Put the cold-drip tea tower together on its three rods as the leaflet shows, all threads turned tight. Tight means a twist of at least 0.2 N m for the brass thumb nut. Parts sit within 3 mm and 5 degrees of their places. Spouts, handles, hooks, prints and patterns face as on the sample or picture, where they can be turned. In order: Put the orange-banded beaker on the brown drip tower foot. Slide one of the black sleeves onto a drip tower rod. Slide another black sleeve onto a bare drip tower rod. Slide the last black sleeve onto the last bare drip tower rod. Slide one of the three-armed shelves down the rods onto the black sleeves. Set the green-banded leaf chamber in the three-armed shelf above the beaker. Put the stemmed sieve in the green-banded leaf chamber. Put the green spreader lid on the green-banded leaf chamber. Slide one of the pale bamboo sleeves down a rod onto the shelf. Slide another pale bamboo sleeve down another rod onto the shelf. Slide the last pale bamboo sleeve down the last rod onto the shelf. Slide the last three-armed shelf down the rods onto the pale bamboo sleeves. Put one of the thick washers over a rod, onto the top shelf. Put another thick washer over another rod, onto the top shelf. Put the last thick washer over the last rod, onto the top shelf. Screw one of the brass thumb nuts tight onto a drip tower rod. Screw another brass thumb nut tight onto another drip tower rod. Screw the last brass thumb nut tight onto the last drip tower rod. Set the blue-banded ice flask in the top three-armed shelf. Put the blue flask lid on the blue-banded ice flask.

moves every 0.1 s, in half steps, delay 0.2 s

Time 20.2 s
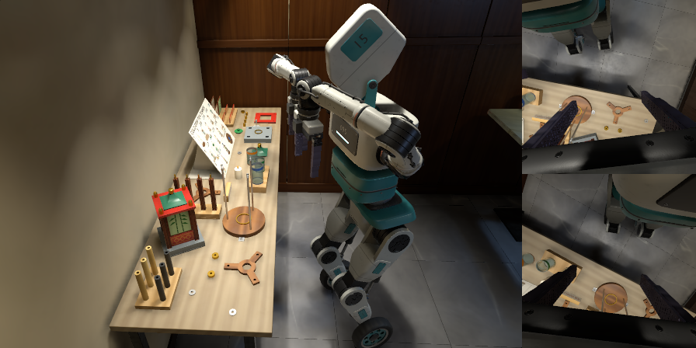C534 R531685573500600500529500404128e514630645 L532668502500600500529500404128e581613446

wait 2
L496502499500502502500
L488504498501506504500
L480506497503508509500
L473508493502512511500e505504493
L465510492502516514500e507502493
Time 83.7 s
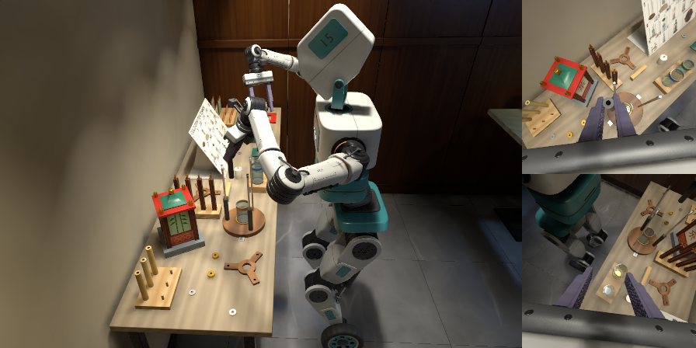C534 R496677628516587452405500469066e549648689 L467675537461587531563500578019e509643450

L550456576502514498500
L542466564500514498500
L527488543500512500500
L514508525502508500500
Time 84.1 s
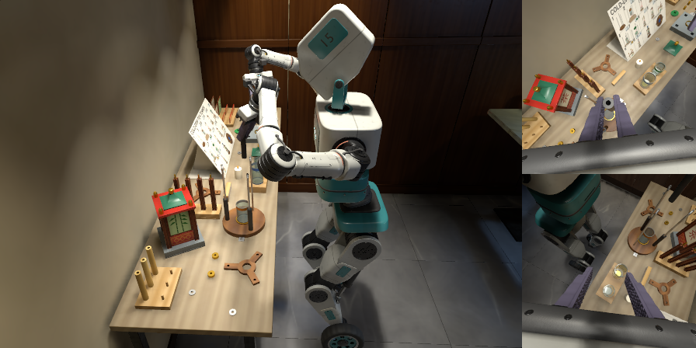C534 R497677628515587452405500469066e549648689 L478665554465587535571500571019e505634462

L507512509502504500500
hold
hold
hold
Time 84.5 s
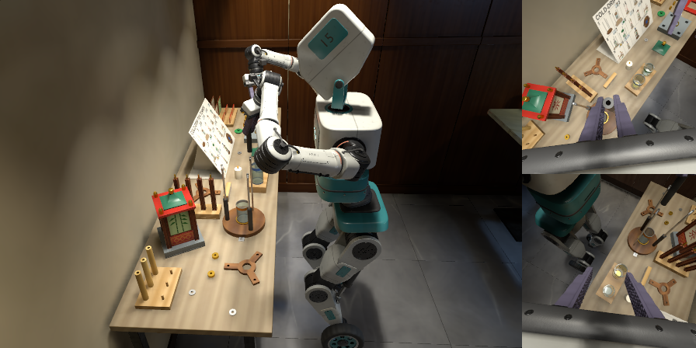C534 R496677627515587452405500469066e549648689 L481665559467586538575500567019e504634464

L500516498
L500528498
L500526500
L500518500
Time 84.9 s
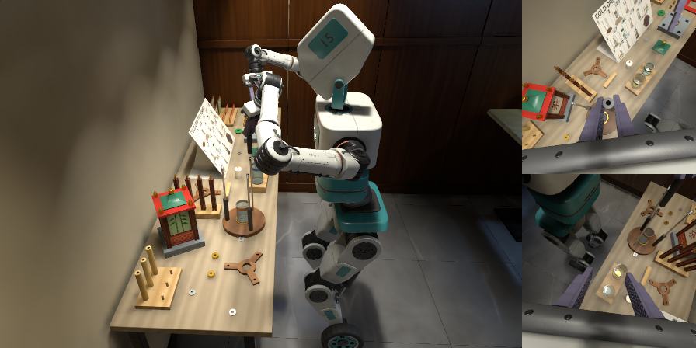C534 R496677628515587452405500469066e549648689 L481668559467586538574500567019e503635463

L500514500
L500512500
L500508500
hold
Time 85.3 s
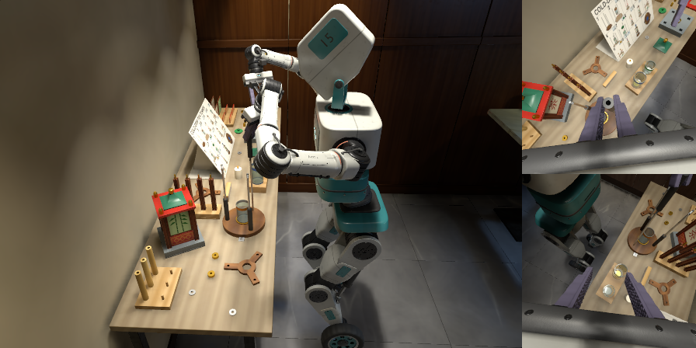C534 R496677628515587452405500469066e549648689 L481672559467586538574500567019e503637462

hold
hold
L500520500
L500542500
L500556500
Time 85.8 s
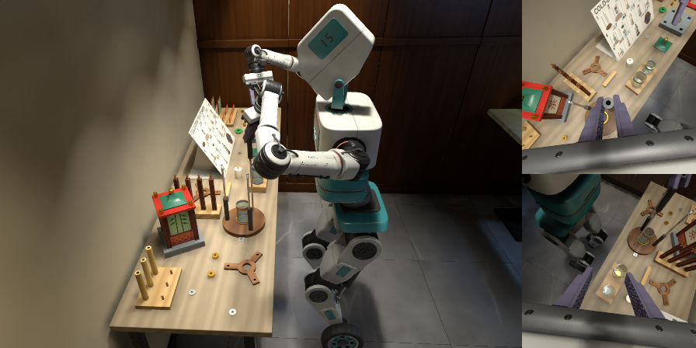C534 R497677628515587452405500469066e549648689 L481674559467587537574500567019e503638462

L500560500
L500562500
L500562500
L500562500
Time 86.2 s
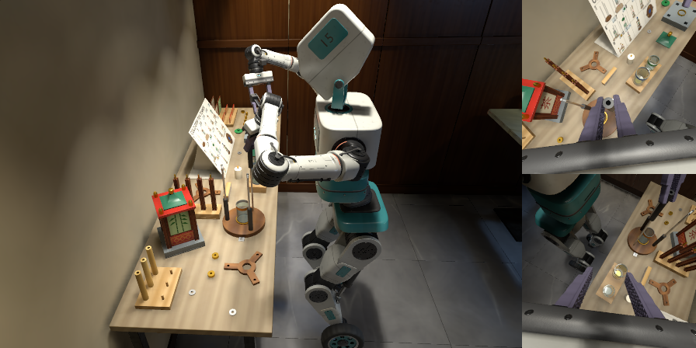C534 R497677628515587452405500469066e549648689 L481687559467587537574500567019e501645460

L500562498e499524494
L500562500
L500564500
L500564500
